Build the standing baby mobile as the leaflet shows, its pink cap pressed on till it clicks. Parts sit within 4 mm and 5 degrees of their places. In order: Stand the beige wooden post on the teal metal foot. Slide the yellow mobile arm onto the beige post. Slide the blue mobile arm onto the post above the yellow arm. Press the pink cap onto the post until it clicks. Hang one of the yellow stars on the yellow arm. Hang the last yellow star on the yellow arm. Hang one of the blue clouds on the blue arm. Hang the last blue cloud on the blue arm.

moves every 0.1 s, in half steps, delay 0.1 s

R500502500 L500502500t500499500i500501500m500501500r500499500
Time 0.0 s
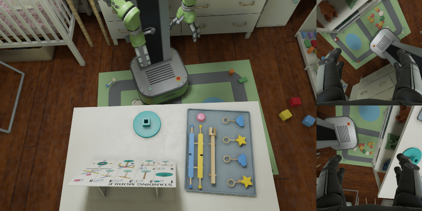C566 R464748434510599495526492404126t518426647i518574647m482574647r482426647e429717501 L518748465493600494417497556126t518574647i518426647m482426647r482574647e526716540

R487500486493498508500 L510516490498512499500t500494500i500506500m500506500r500494500
R468498462483494518500e504510489 L525538471496530498500t500488500i500512500m500512500r500488500e499510490
R447496434470490529500 L542556448493546496500t500489500i500511500m500511500r500489500
R429490409459486541500 L555564432489556494500t500491500i500511500m500511500r500489500
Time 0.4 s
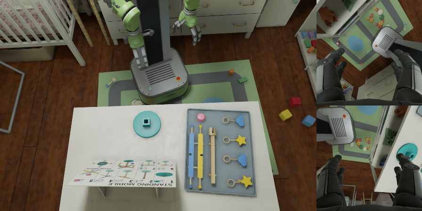C566 R459747428501599486530487406126t518426647i518574647m482574647r482426647e429718500 L522753461493599493427499568113t518564647i518436647m482436647r482564647e525717538

R420478397454484550500 L566564425488560493500t500494500i500511500m500511500r500489500
R419460394453484556500 L576558423487560491500t500495500i500511500m500511500r500489500
R424442397453482561500 L583550427486558488500t500495500i500511500m500511500r500489500
R431424401454482564500 L589546430487558486500t500493500i500511500m500511500r500489500
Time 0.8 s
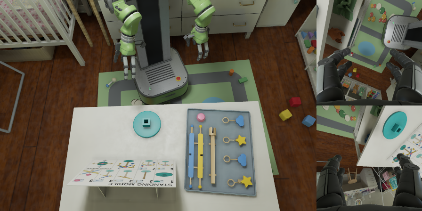C566 R441740405470584455549473417126t518426647i518574647m482574647r482426647e431723496 L536766444493599489462508592091t518556647i518449647m482449647r482551647e526728525

R445408408453482565500 L595538436489556483500t500492500i500511500m500511500r500489500
R457394417454480566500 L600530439490554481500t500492500i500511500m500511500r500488500
R472382426455480569500 L604524443490554481500t500491500i500512500m500512500r500488500
R487374433457482570500e507500488 L609520448493552480500t500491500i500512500m500512500r500488500
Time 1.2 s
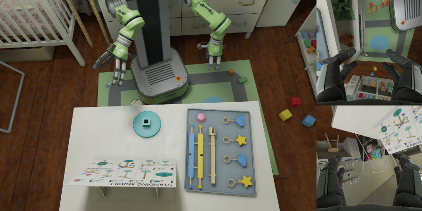C566 R429719385447545428572479434126t518426647i518574647m482574647r482426647e433727492 L557773430499599483504517599068t518546647i518462647m482462647r482537647e531734511

R508370443460482572500 L609514455494550478500t500491500i500505500m500505500r500495500
R525368454461482575500 L613508461496550477500t500489500i500505500m500505500r500495500
R544370462463482576500 L616504468497550476500i500501500m500501500r500499500
R559376471465482576500 L617500473497548476500t500494498i500514497m500514497r500487497
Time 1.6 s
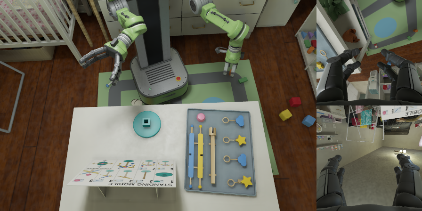C566 R432689372447494415585505447126t518426647i518574647m482574647r482426647e435728488 L581776420506598480542516589046t518533647i518471647m482471647r482529647e540734499

R578384479467484577500 L617496482500546475500t500497500i500502500m500502500r500498500
R595394486468484578500 L613490489502542476500t500495499i500506499m500506499r500494499
R609408489472484580500 L594490495504536480500t500498501i500495501m500495501r500504501
R620422493474482581500 L571492500504528484500
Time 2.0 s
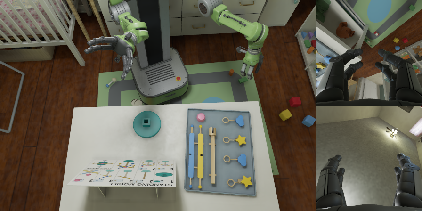C566 R450663367473451417577541451126t518426647i518574647m482574647r482426647e437730483 L606775416514596478571506570034t518527646i518477646m482477646r482523646e551730492

R628440495475482582500 L541494500502516488500
R635462495478484586500 L515496501499506493500r500502500
R641484493480484590500 Le504508497
R640506490484484592500
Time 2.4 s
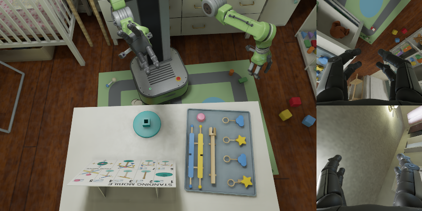C566 R480651365518435426546572448126t518426647i518574647m482574647r482426647e441731475 L614774415518596477578500562038t518527647i518473647m482473647r482526647e555728489

R635532483488486596500
R627554476490488602500
R605576471495490605500
R578592465499492605500e519460437 L499500502e502496496
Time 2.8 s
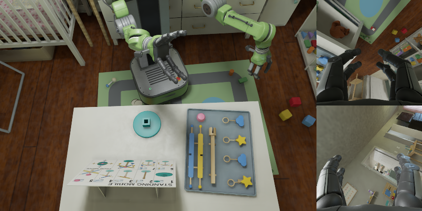C566 R510660361563459434494582443126t518426647i518574647m482574647r482426647e445731462 L614774415518596477578500563038t518527647i518473647m482473647r482527647e555729489

R539600458506496606500e518454434 Le506500494
R502604451510502606500
R460598448516508604500
R422584450519514602500
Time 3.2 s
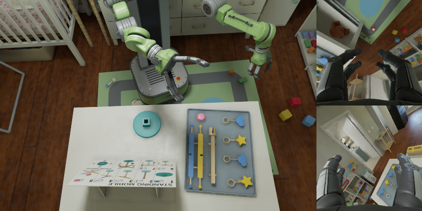C566 R516683351573518434437557447126t518426647i518574647m482574647r482426647e449722450 L614774415518596477578500563038t518527647i518473647m482473647r482527647e555729489

R399560460518518592500
R394536473517518578500
R407518483515516561500
R428508490511514542500
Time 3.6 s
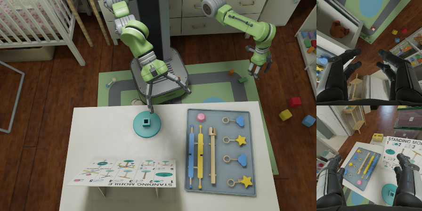C566 R495695342538563432409514461126t518426647i518574647m482574647r482426647e451709441 L614774415518596477578500563038t518527647i518473647m482473647r482527647e555729489

R456504496506508526500
R484502500503504511500
hold
hold
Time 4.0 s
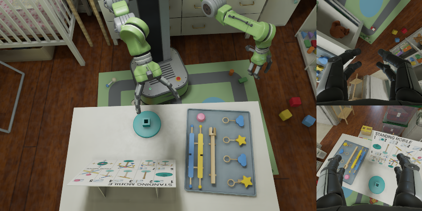C566 R487696341524571433406500466126t518426647i518574647m482574647r482426647e452704438 L614774415518596477578500563038t518527647i518473647m482473647r482527647e555729489

hold
R498502504
hold
L496500503
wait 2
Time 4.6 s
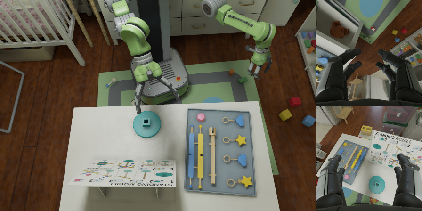C566 R487696341524571433406500466126t518426647i518574647m482574647r482426647e452704438 L614774415518596477578500563038t518527647i518473647m482473647r482527647e555729490

hold
B501502497
B505505488
B510511477
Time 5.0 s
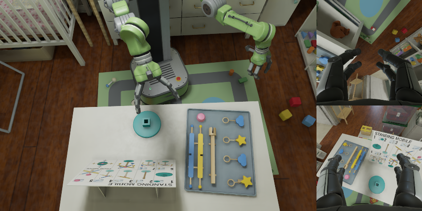C566 R486696341524571433406500467126t518426647i518574647m482574647r482426647e452704438 L613773414518596477578500562038t518527647i518473647m482473647r482527647e555729489

B515516465
B520521455
B525525445
B528529437
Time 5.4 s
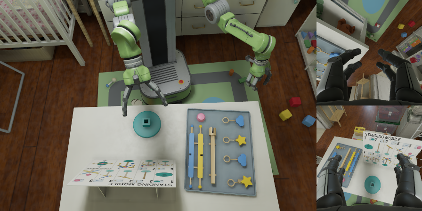C566 R474696336516571431402500478126t518426647i518574647m482574647r482426647e451704436 L608773395516596475585500553038t518527647i518473647m482473647r482527647e559729477

B531531430
B533533426
B534534423
B535535421
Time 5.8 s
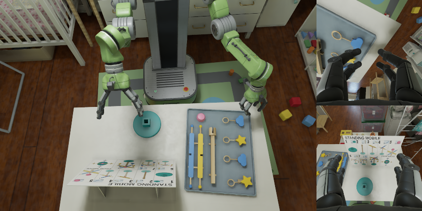C566 R451696331501571429400500499126t518426647i518574647m482574647r482426647e449704434 L594774360510596472594500534038t518527647i518473647m482473647r482527647e563729453

B535534422
B534533425
B532532429
B529530435
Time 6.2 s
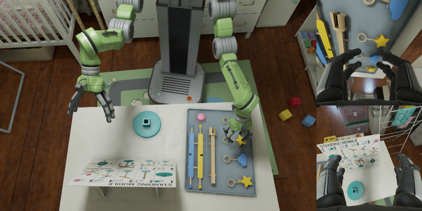C566 R424696331485571431402500522126t518426647i518574647m482574647r482426647e446704432 L571774326503596471599500511038t518527647i518473647m482473647r482527647e561729424

B525526442
B521521452
B517517461
B512513473
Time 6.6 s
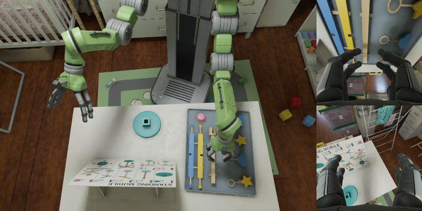C566 R406696335473571434407500538126t518426647i518574647m482574647r482426647e444704431 L549774306498596471600500495038t518527647i518473647m482473647r482527647e556729402

B506508484
hold
hold
hold
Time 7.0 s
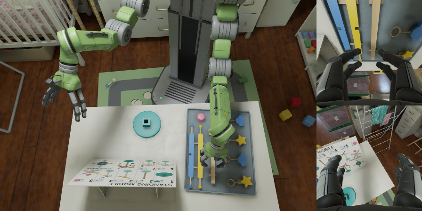C566 R401696337471571436409500542126t518426647i518574647m482574647r482426647e443704431 L544774302497596471600500490038t518527647i518473647m482473647r482527647e553729396

hold
hold
hold
hold
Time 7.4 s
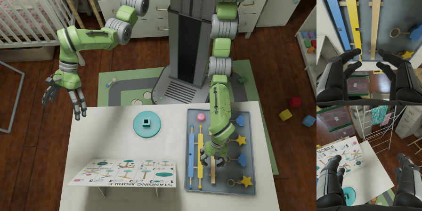C566 R401696337471571435409500542126t518426647i518574647m482574647r482426647e443704431 L544774302497596471600500491038t518527647i518473647m482473647r482527647e553729396

hold
hold
hold
L508524502
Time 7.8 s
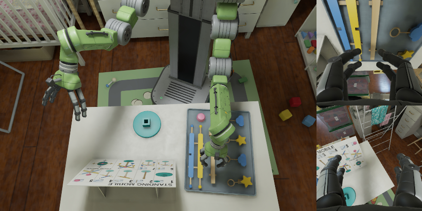C566 R401696337471571436409500542126t518426647i518574647m482574647r482426647e443704431 L544774302497596471600500490038t518527647i518473647m482473647r482527647e553729396

L516548500500498500500
L519558499
L516558500500498500500
L508552502
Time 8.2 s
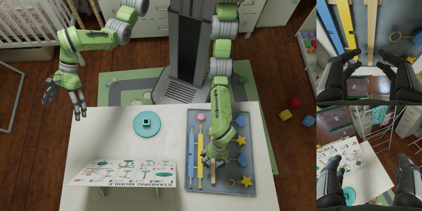C566 R401696337471571436409500542126t518426647i518574647m482574647r482426647e443704431 L547783302498596471600500491038t518527647i518473647m482473647r482527647e554731397

L503546504
L500538504
L500534504
L499520502
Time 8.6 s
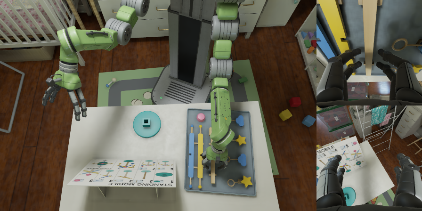C566 R401696337471571436409500542126t518426647i518574647m482574647r482426647e443704431 L547793302498596471600500492038t518527647i518473647m482473647r482527647e555732397

hold
hold
hold
Lt500494500i500505500m500505500r500495500
hold
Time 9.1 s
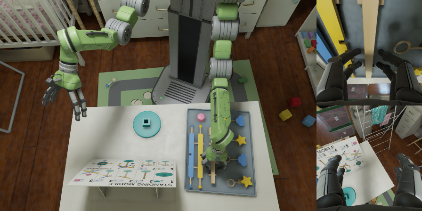C566 R401696337471571436409500542126t518426647i518574647m482574647r482426647e443704431 L547794302498596471600500492038t518527647i518473647m482473647r482527647e555732397

Lt500494500i500505500m500505500r500495500
Lt500494500i500505500m500505500r500495500
Lt500494500i500505500m500505500r500495500
Lt500494500i500505500m500505500r500495500
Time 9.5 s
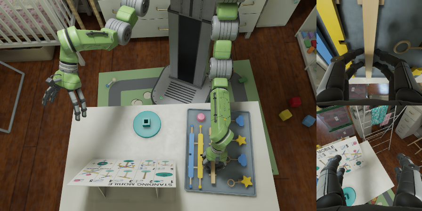C566 R401696337471571436409500542126t518426647i518574647m482574647r482426647e443704431 L547794302498596471600500492023t518518647i518480647m482480647r482520647e555732397

Lt500494500i500505500m500505500r500495500
Lt500494500i500505500m500505500r500495500
Lt500499499i500501500m500501500r500495500
Lt500497499i500503499m500502499r500499500
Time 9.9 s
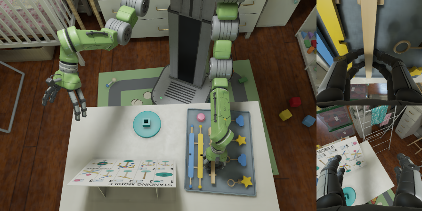C566 R401696337471571436409500542126t518426647i518574647m482574647r482426647e443704431 L547794302498596471600500492014t518513648i518483647m482483647r482515647e555732397

Lt500487495i500517493m500516493r500486494
Lt500478489i500530485m500529485r500473486
Lt500473485i500537478m500537479r500465479
hold
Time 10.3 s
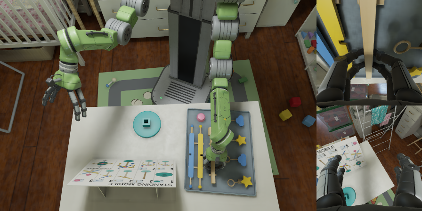C566 R401696337471571436409500542126t518426647i518574647m482574647r482426647e443704431 L547794302498596471600500492006t519509646i518487646m482485646r482513646e555732397

Lt500482489i500525484m500536479
Lm500535481r500467481
L500494504
L500476504
L499454502m500535480
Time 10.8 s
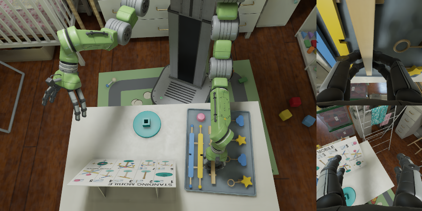C566 R401696337471571436409500542126t518426647i518574647m482574647r482426647e443704431 L547793302498596471600500492000t519504644i518494643m482485646r482513645e555732398

L500434500
L495424504501494507500
L488418509501484519500
L475418521504474534500
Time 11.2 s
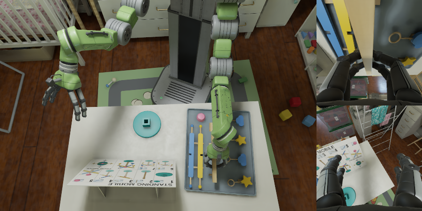C566 R401696337471571436409500542126t518426647i518574647m482574647r482426647e443704431 L547781302496596471600502494000t519504644i518494643m482485646r482513645e555731397

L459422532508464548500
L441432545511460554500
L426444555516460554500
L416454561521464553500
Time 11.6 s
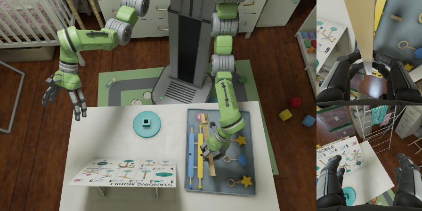C566 R401696337471571436409500542126t518426647i518574647m482574647r482426647e443704431 L538764308474592471593532518000t519504644i518494643m482485646r482513645e557729401

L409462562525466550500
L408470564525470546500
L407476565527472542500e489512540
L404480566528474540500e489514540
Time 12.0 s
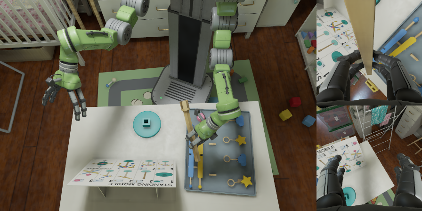C566 R401696337471571436409500542126t518426647i518574647m482574647r482426647e443704431 L519755321450583475569555546000t519504644i518494643m482485646r482513645e556730410

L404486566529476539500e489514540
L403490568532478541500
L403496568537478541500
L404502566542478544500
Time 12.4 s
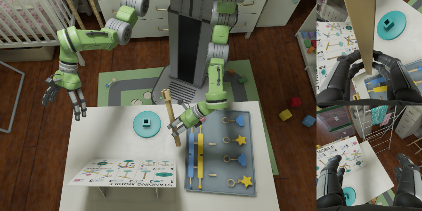C566 R401696337471571436409500542126t518426647i518574647m482574647r482426647e443704431 L498752336432571481542559569000t519504644i518494643m482485646r482513645e554734419

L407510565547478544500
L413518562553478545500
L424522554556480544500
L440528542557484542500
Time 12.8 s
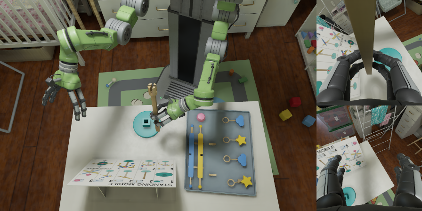C566 R401696337471571436409500542126t518426647i518574647m482574647r482426647e443704431 L478753349416553490513539591000t519504644i518494643m482485646r482513645e553737428

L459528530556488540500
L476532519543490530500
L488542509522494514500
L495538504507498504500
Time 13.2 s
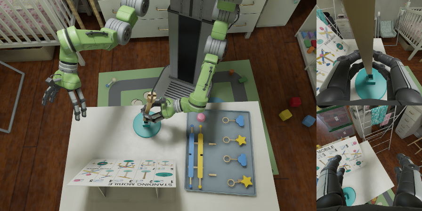C566 R401696337471571436409500542126t518426647i518574647m482574647r482426647e443704431 L468758356405531497498504600000t519504644i518494643m482485646r482513645e554739431

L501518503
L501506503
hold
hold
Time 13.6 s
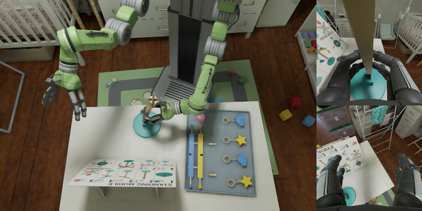C566 R401696337471571436409500542126t518426647i518574647m482574647r482426647e443704431 L467763357405530497497500600000t519504644i518494643m482485646r482513645e553740431

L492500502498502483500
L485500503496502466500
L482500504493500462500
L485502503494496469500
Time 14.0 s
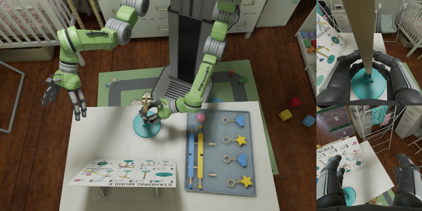C566 R401696337471571436409500542126t518426647i518574647m482574647r482426647e443704431 L465763357410544497498503600000t519504644i518494643m482485646r482513645e552738430

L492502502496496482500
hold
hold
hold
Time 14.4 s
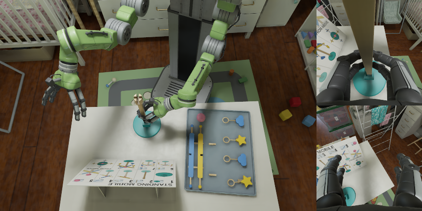C566 R401696337471571435409500542126t518426647i518574647m482574647r482426647e443704431 L463764357416554494497506600000t519504644i518494643m482485646r482513645e551737430

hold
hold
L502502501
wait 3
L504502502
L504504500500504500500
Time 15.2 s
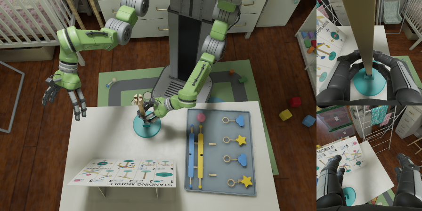C566 R401696337471571436409500542126t518426647i518574647m482574647r482426647e443704431 L464764357416554494497505600000t519504644i518494643m482485646r482513645e551737429

L504508500
L502510501
L501512503
L501512503
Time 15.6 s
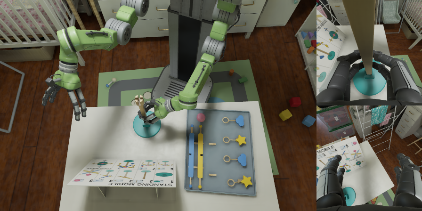C566 R401696337471571436409500542126t518426647i518574647m482574647r482426647e443704431 L464766357416554496499505600000t519504644i518494643m482485646r482513645e551737429

L501510503
L502510501
L502512501
L500512500
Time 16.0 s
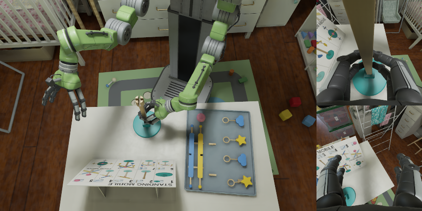C566 R401696337471571435409500542126t518426647i518574647m482574647r482426647e443704431 L464768357416554496499505600000t519504644i518494643m482485646r482513645e551738429

L501512503
L501512503
L501512503
L502512501
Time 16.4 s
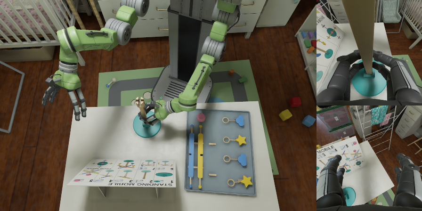C566 R401696337471571436409500542126t518426647i518574647m482574647r482426647e443704431 L464770357416554496499505600000t519504644i518494643m482485646r482513645e551738429

L502512501
L502512501
L501510503
L502510501
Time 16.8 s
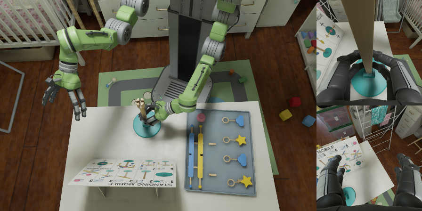C566 R401696337471571435409500542126t518426647i518574647m482574647r482426647e443704431 L464773357416554496499505600000t519504644i518494643m482485646r482513645e551738429

L502512501
L502512501
L501512503
L501512503
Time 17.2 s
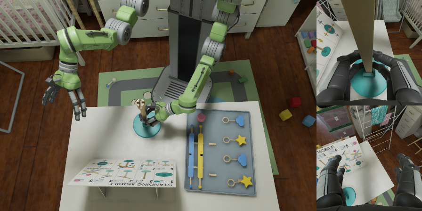C566 R401696337471571436409500542126t518426647i518574647m482574647r482426647e443704431 L464775357416554496499505600000t519504644i518494643m482485646r482513645e551739429

L502510501
hold
hold
hold
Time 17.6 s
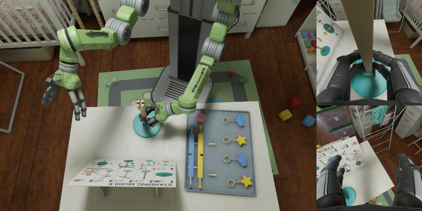C566 R401696337471571435409500542126t518426647i518574647m482574647r482426647e443704431 L464776357416553496499505600000t519504644i518494643m482485646r482513645e551739429

hold
Lt500490495i500515493m500521491r500480491
Lt500499500i500502500m500502500r500498500
Lt500501500i500499500m500499500r500501500
Lt500501500m500499500r500501500
Lt500501499i500499499m500499499r500501499
Lt500502499i500498499m500498499r500501499
